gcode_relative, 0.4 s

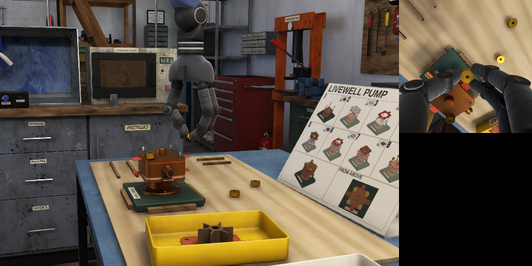R 653 44 160, 1 0 -100, 59 -81 1, 14, tips 0 -19 176, 15 18 177, -15 17 178. Base. Camera 152 -927 331, 47 87 -16, 88 -47 1

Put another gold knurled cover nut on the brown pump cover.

G91 G1 X-42.7 Y10.8 Z8.8 A0.1 B-0.2 C41.2 S0.0
